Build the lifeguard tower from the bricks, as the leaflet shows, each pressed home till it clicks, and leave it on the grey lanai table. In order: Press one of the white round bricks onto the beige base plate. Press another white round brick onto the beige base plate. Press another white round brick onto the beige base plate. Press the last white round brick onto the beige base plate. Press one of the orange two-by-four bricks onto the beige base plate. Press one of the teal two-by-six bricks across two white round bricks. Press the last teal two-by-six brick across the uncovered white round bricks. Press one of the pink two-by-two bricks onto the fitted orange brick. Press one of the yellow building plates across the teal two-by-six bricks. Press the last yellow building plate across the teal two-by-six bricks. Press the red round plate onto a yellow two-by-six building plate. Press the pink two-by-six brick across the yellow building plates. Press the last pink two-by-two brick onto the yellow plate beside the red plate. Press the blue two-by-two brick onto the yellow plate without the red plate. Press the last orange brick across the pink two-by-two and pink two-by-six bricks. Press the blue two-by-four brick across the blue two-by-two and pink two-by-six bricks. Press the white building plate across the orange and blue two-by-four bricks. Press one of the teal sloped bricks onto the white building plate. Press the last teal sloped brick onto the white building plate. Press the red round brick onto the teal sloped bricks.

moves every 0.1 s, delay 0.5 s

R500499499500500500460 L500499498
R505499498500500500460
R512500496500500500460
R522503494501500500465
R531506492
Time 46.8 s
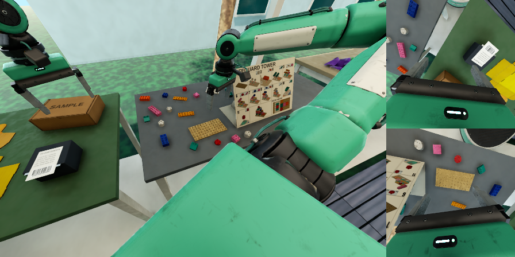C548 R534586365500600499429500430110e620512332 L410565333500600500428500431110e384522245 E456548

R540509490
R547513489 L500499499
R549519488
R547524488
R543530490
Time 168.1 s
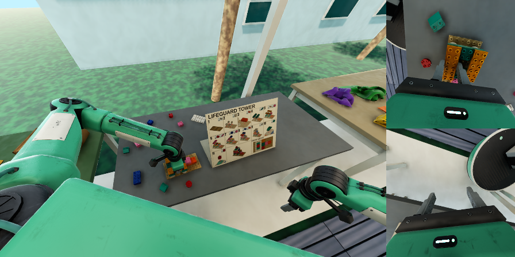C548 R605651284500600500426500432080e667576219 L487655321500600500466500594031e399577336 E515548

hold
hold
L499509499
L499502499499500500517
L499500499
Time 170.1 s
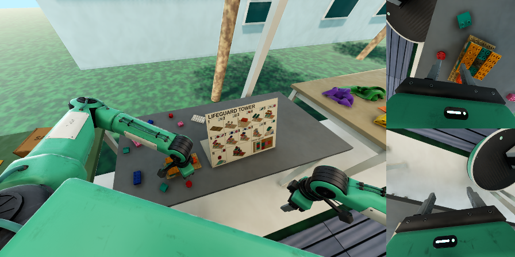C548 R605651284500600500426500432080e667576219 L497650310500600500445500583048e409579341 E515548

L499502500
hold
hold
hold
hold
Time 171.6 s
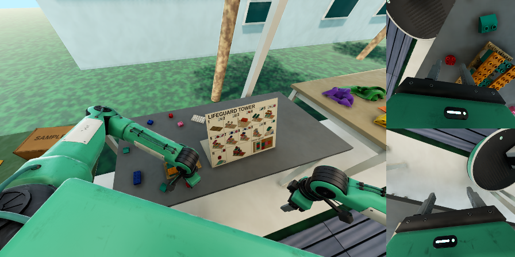C548 R605651284500600500426500432080e667576219 L501661306500600500435500576048e417590340 E515548

hold
hold
L500499499500500499460
L500499499500500499460
L499500499500500500467
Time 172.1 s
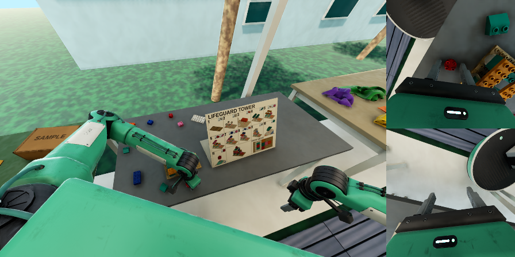C548 R605651284500600500426500432080e667576219 L501667306500600500433500575048e417593339 E515548

hold
hold
hold
L499491500e501493503
L499482500e501488505
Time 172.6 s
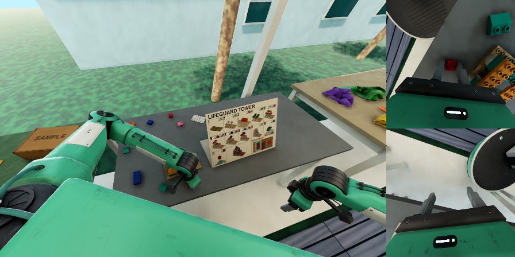C548 R605651284500600500426500432080e667576219 L502667306500600500433501575031e417594339 E515548

L498471502500502500500e498482506
L496463506500505500500e494476506
L490462518500512500500
L485466529500518500500
L483477532500520500500
L485489529500519500500
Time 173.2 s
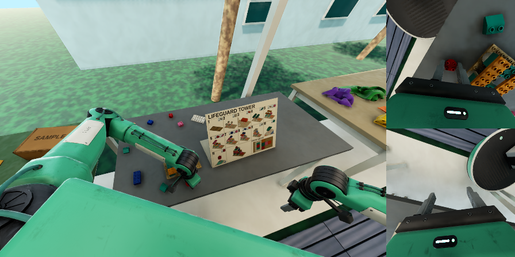C548 R605651284500600500426500432080e667576219 L501662306500600500434500575031e417591340 E515548

L490503519500513500500
L495514509500506500500
L498514503
L499510500
L499505499
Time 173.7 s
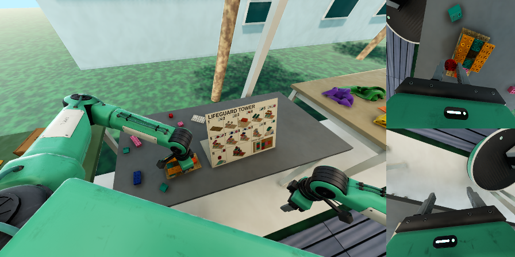C548 R605651284500600500426500432080e667576219 L495646319500600500457500590031e407576341 E515548

hold
L499500499
hold
hold
hold
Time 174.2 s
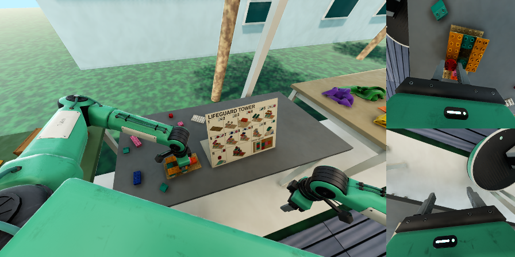C548 R605651284500600500426500432080e667576219 L493651323500600499465500594031e404576339 E515548

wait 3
L501500500500501500500
L502501500
L502503501
L502504501
L502505501
L502505501
L501506500
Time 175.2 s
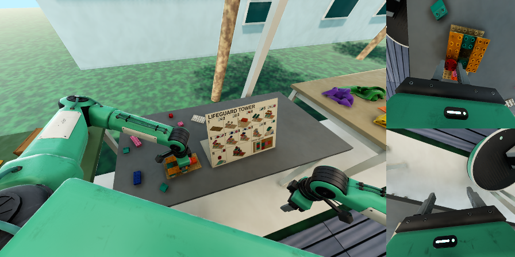C548 R605651284500600500426500432080e667576219 L494652323500600500466500594031e404576339 E515548

L500509499
L500511499e503503501
L500510499
L499511499
hold
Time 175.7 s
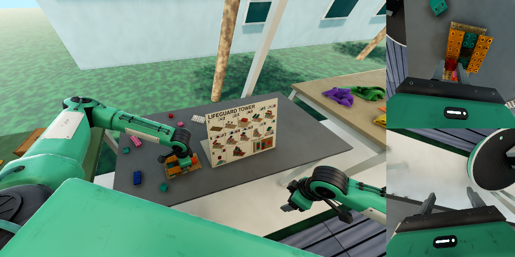C548 R605651284500600500426500432080e667576219 L495654324500600499466501594031e406578340 E515548

hold
L499505499
L499501499500501500518
L499500499
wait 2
L500497499
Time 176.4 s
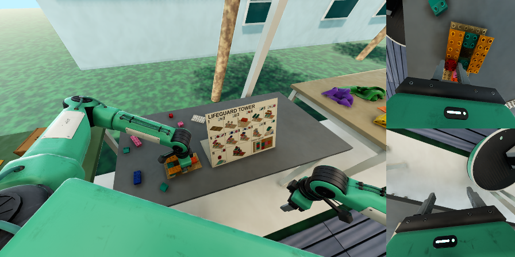C548 R605651285500600500426500432080e667576219 L495655324500600500466500594031e406577340 E515548

L500490499
L498482500500501500500
L489477506500505500500
L478477513500511500500
L464483520500517500500
